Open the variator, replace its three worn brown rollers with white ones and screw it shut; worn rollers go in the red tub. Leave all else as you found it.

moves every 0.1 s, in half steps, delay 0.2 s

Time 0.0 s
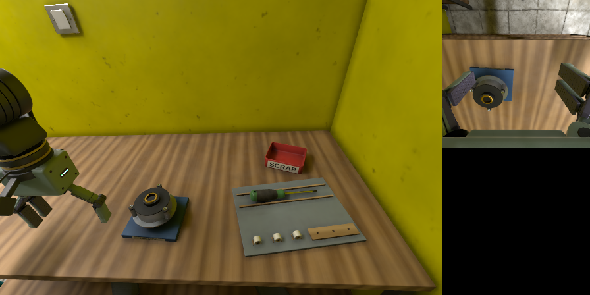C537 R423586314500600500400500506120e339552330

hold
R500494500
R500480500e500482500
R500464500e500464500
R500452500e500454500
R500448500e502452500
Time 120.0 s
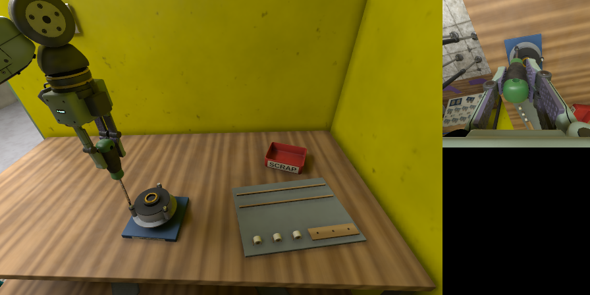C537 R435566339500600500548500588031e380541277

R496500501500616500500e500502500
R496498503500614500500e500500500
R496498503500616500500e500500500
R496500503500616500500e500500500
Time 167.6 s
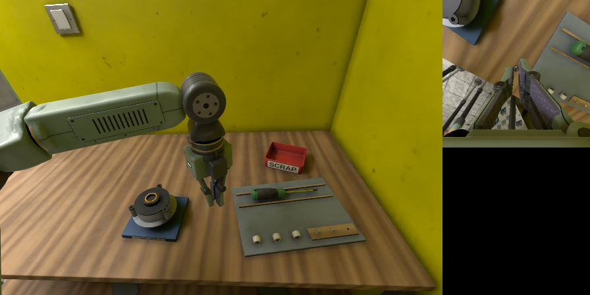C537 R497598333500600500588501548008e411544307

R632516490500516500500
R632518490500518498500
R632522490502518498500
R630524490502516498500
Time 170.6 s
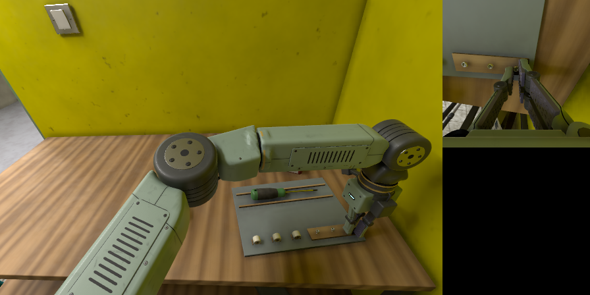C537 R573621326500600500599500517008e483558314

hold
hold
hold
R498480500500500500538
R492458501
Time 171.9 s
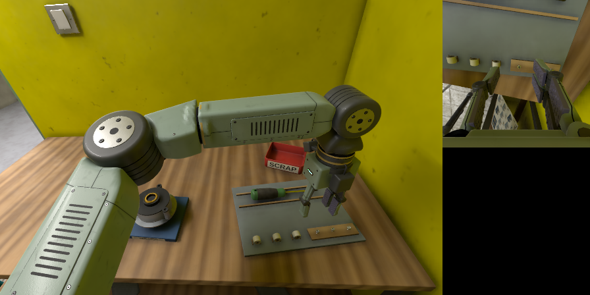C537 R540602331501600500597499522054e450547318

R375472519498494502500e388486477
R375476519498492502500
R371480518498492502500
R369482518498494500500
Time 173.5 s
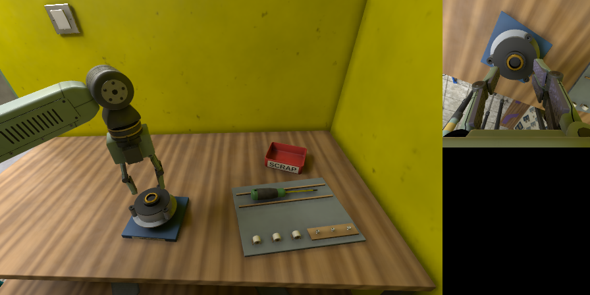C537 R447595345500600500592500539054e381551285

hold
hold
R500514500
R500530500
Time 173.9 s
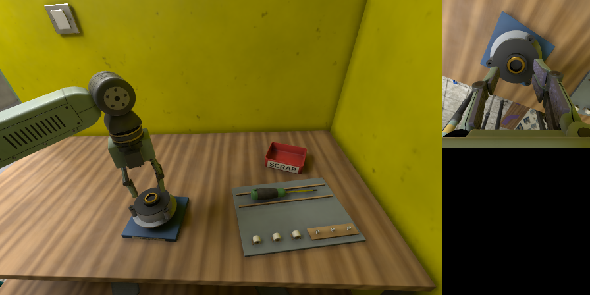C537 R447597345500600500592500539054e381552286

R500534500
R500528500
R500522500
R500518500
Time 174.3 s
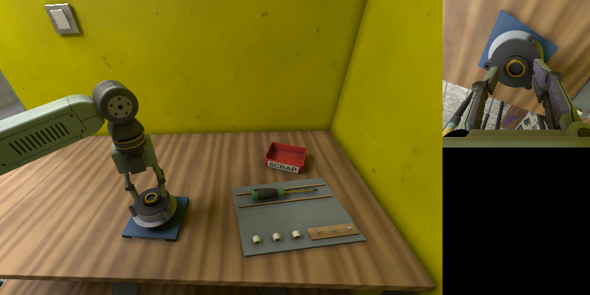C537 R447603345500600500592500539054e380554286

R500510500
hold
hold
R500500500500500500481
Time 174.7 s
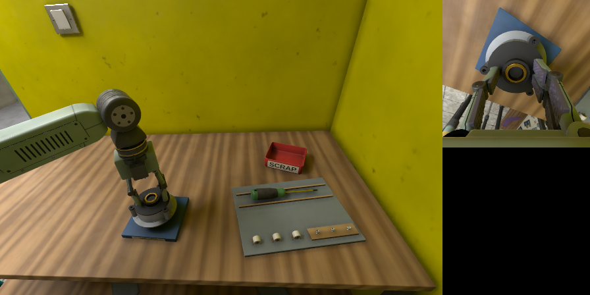C537 R447606345500600500592500539054e379555286

hold
hold
hold
hold
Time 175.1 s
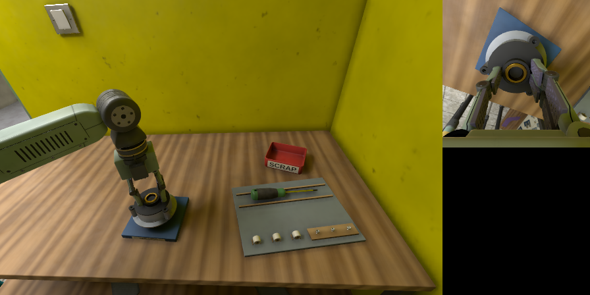C537 R447606345500600500592500539043e379555286

hold
R500500500500500500491
hold
hold
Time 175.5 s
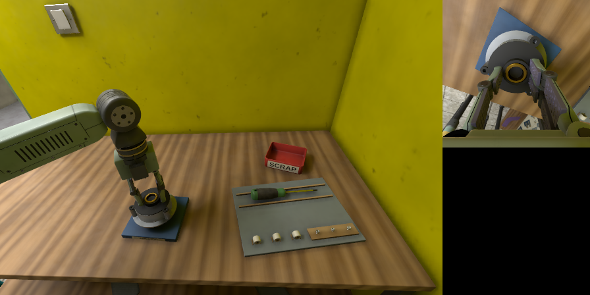C537 R447606345500600500592500538042e379555286

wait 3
R500486500
R501470504
R504464514
R510468531e524492525
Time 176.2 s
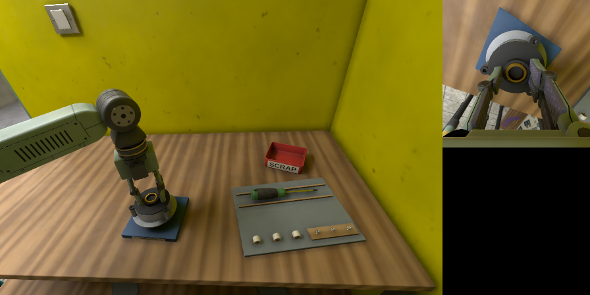C537 R447603345500600500592500539042e380554286

R521480562
R530494589
R534506598
R533516596
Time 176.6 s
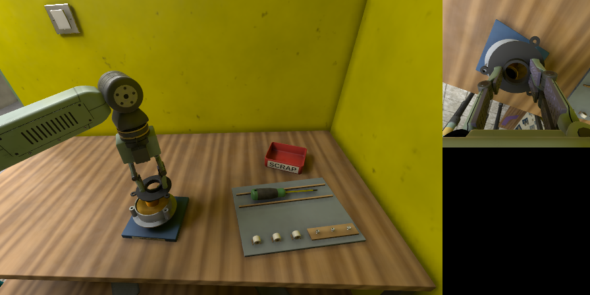C537 R450598355500600499592500539042e389553295

R528542583
R521570568
R514584546
R510584529
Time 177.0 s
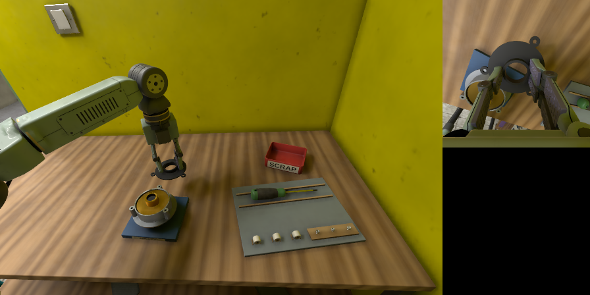C537 R458607375500600499592501539042e401557306

R506568513
R501550504
R500530500
R500518500
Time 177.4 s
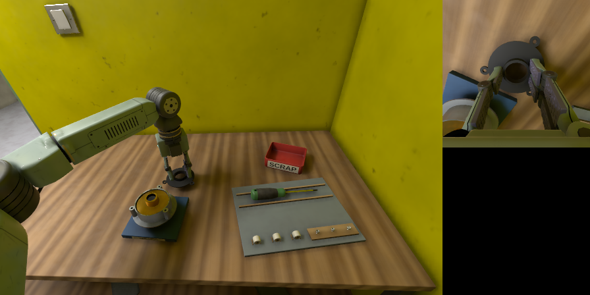C537 R459620379500600500592500539042e402564309

R500508500
hold
hold
R500500500500500500512
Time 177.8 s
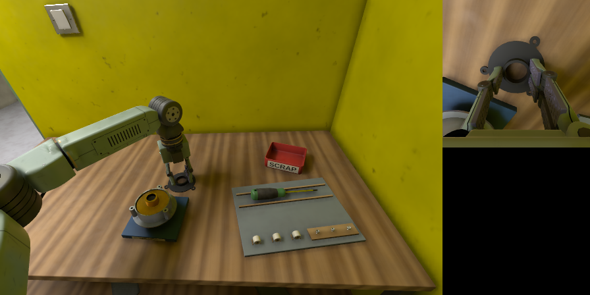C537 R459624379500600500592500539042e402565309

hold
hold
hold
hold
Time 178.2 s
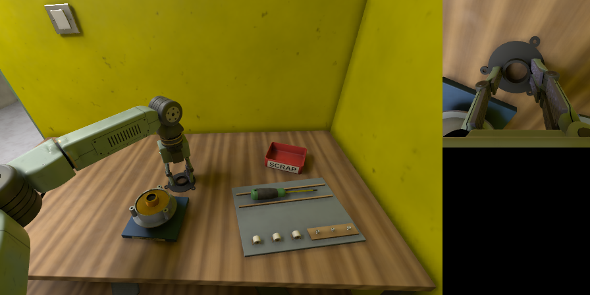C537 R459624379500600500592500539054e402565309

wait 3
R500478498500500500492
R499454496
R494428487
R488416471
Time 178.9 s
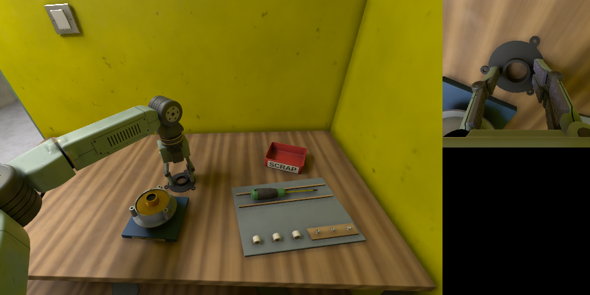C537 R459619379500600500592500538049e402563309

R483404448
R475408425e456460456
R467430404
R461460390
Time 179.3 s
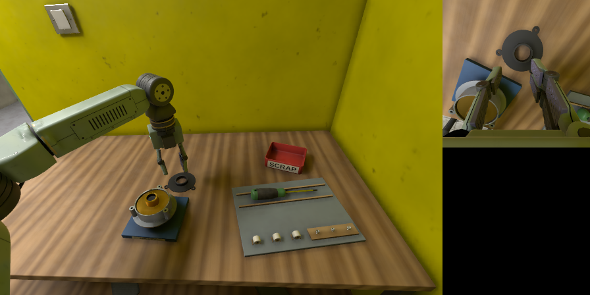C537 R455599368500600501592500538046e396553302

R463486396
R472504415
R485520452
R493528481
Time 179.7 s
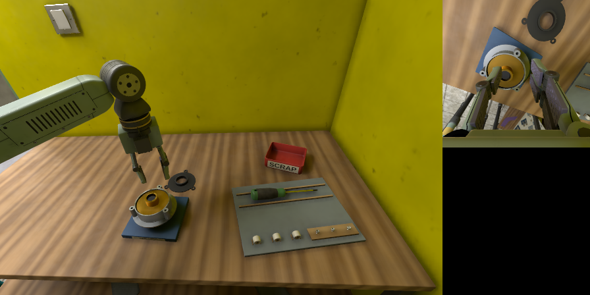C537 R448594349500600501592500538046e382551287

R500520498
hold
R500500500
hold
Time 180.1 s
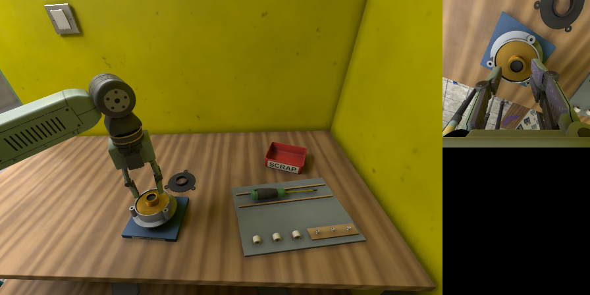C537 R447598345500600500592500538046e381552286

hold
hold
R500516500
R500530500
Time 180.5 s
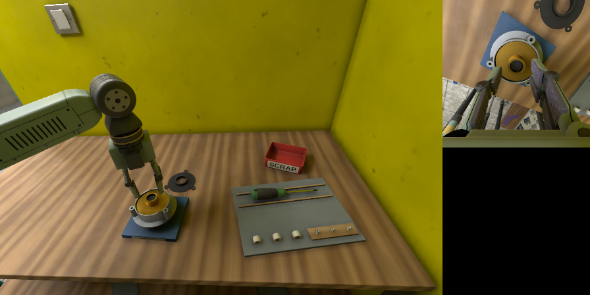C537 R447598345500600500592500539046e380552286

R500534500
R500528500
R500522500
R500518500
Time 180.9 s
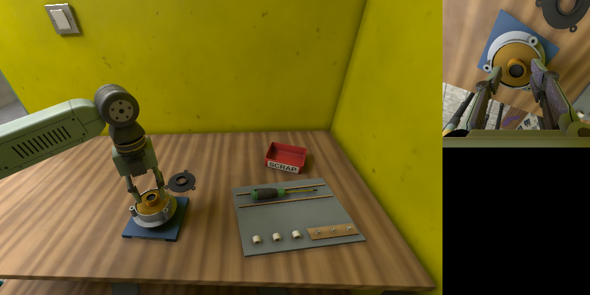C537 R447604345500600500592500538046e380555286

R500510500
R500504500
hold
hold
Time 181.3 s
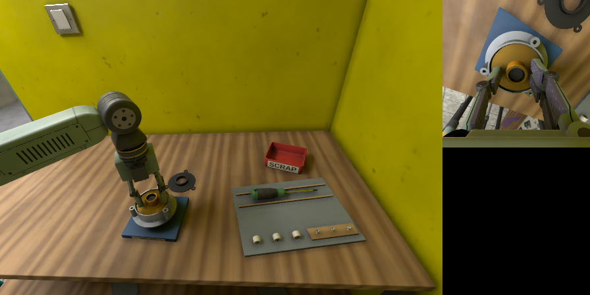C537 R447607345500600500592500539046e379556286

R500500500500500500481
hold
hold
hold
hold
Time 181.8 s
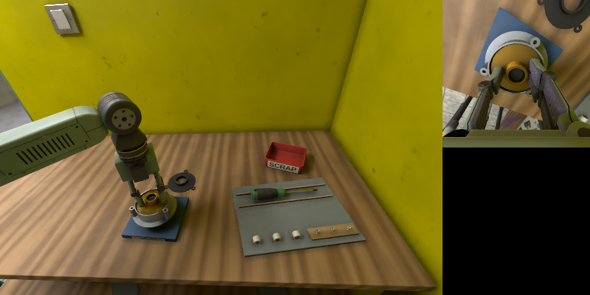C537 R447607345500600500592500539035e379556286

hold
hold
R500500500500500500493
R500500500500500500504
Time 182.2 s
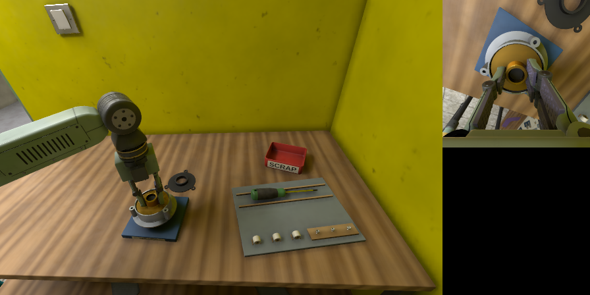C537 R447607345500600500592500539033e379556286

hold
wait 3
R500486500
R502472500
R512464500
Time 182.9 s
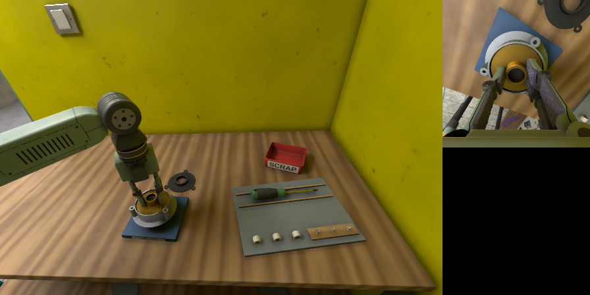C537 R447607345500600500592500539033e379556286

R526464498
R554478497
R582492497
R598506495
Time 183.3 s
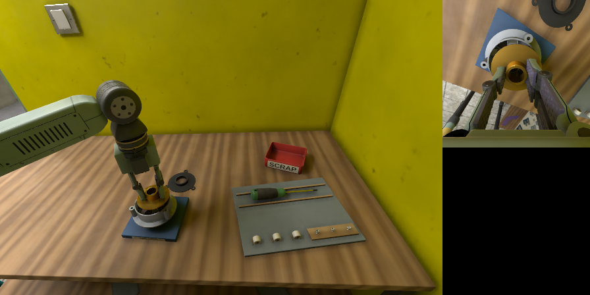C537 R451600345500600500592500539033e383552289

R594518495e552504551
R580544497
R562568497
R542574496500500498500
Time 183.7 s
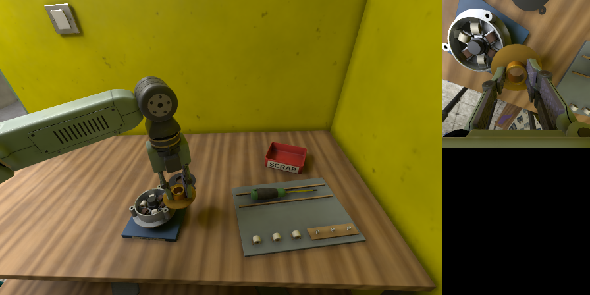C537 R473604344499600500592501539033e395552300

R526568496
R512554498
R502538502
R498524500
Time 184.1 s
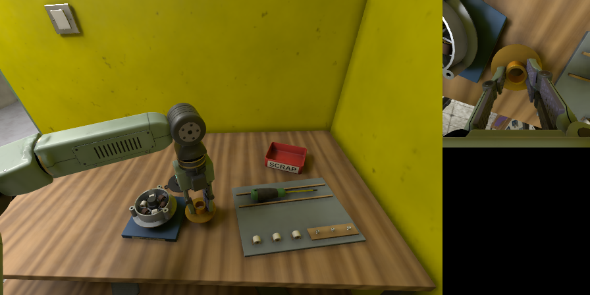C537 R480619343500600500592500539033e398558305

R498516500
hold
hold
hold
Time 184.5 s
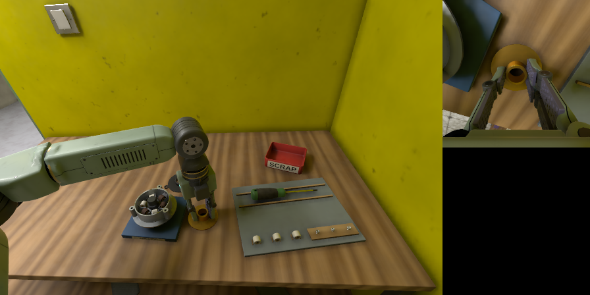C537 R480623343500600500592500539033e398560305

R500500500500500500513
hold
hold
hold
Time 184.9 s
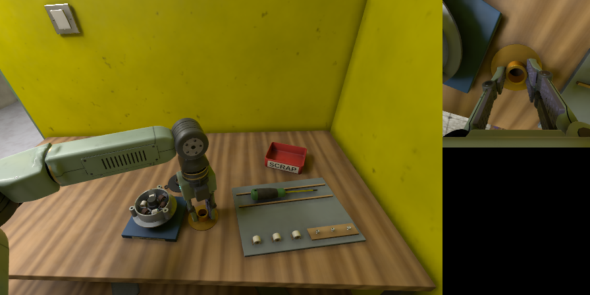C537 R480623343500600500592500539037e398560305

hold
hold
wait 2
R500478500
R498454498
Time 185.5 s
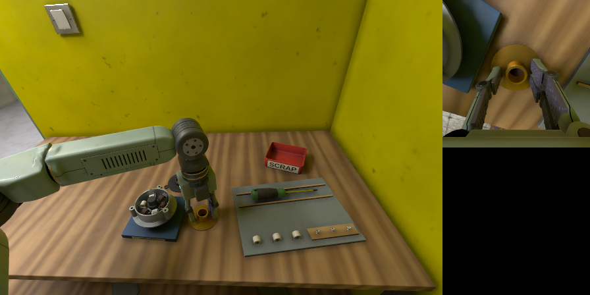C537 R480623343500600500592500539046e398560305

R485430496
R469418496
R440414492
R414422488e446478443
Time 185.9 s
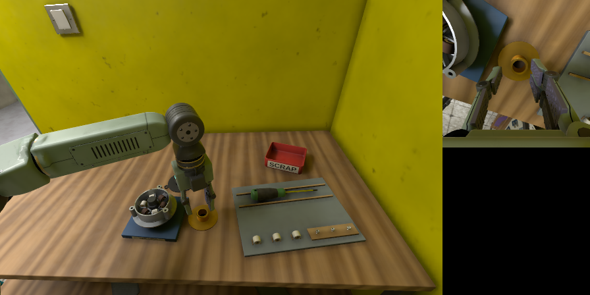C537 R476610343500600500592500538046e396554302

R403450483e439494438
R403474483e441502437
R426490488e457506453
R449496493
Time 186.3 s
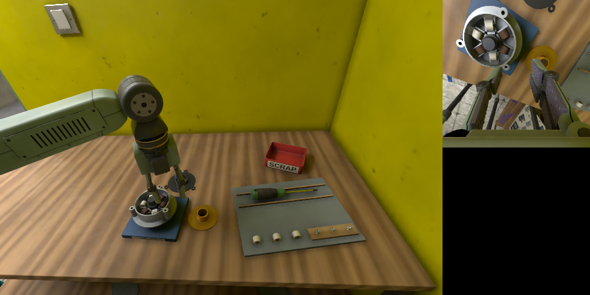C537 R455597339500600500592499539046e383551288

R475498497
hold
hold
hold
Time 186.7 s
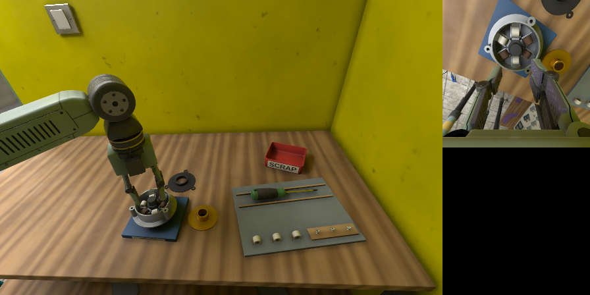C537 R450597339500600500592500539046e379552284

R501502510500514500472
R503502522500530500500
R507502535500548500500
R510502545502562500500
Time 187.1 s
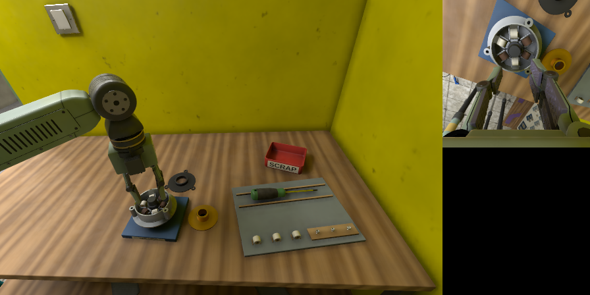C537 R450597341500600500596500528039e380553286

R511506551510572497500
R507510548523572493500
R500516528546546480500
R493518505564518465500
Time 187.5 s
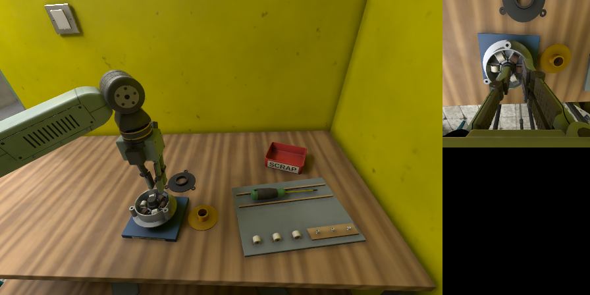C537 R452598351504600507598497478018e382559291

R491514491564502463500e418616386
R494512487556498466500
R497514490539496474500
R497516494524498483500
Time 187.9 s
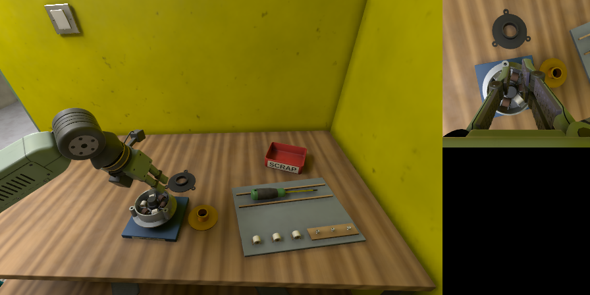C537 R451602351530581550593485467018e367581269

R500510498511500492500
hold
hold
hold
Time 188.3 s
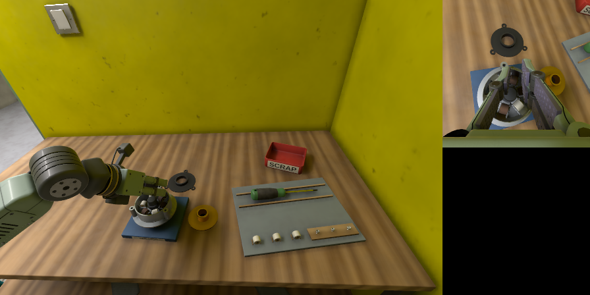C537 R450604350534575557593483467018e364590262

R500510500
R500520498
R500520498
R498516500
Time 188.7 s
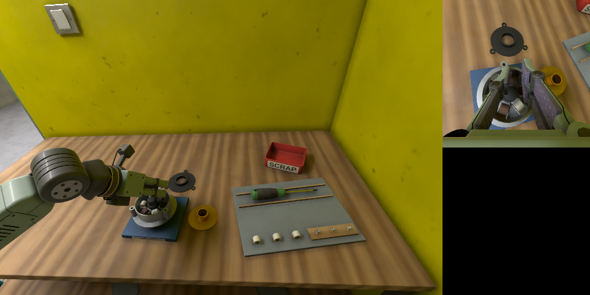C537 R450606350534575556593483467018e364592261

R498518500
R500516500
R500510500
hold
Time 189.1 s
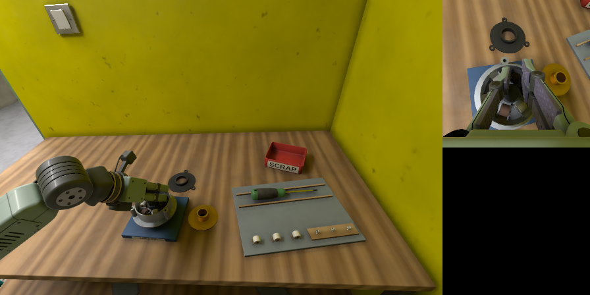C537 R450609350534575557593483467018e364594260

R500506500498500500500
hold
R500506498498500500493
hold
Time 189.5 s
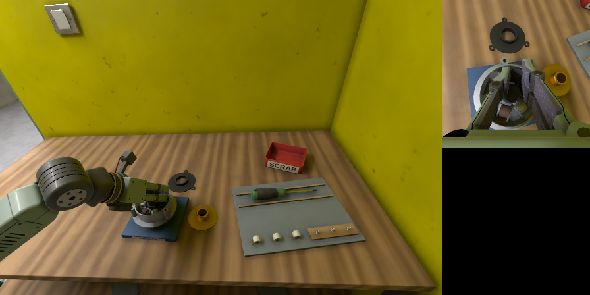C537 R450609350535575557593482467018e364594260

hold
hold
hold
R500504500498500502496
